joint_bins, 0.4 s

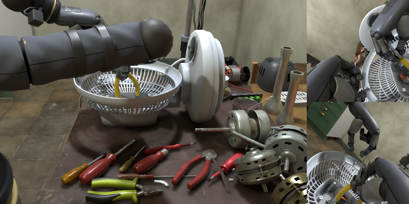R joints 80 10 -72 39 132 -83 -86, 612 27 125, -10 41 -91, -32 85 42, 0, tips 17 46 123, 24 52 125, 8 50 123, -10 43 56, -22 42 51. L joints 118 20 -118 118 -125 95 -67, 543 111 165, 30 28 -91, -89 -27 -37, 22, tips 14 -28 124, 23 -65 126, 7 -65 126, -10 -40 66, -22 -39 59. Torso joints 292. Camera 666 -646 396, 3 89 -45, 100 -2 2

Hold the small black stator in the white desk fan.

136 131 133 139 127 127 143 0 128 128 128 128 128 128 128 128 128 128 128 128 128 128 128 127 170 140 149 109 90 142 59 128 128 128 128 128 128 128 128 128 128 128 128 128 128 128 128
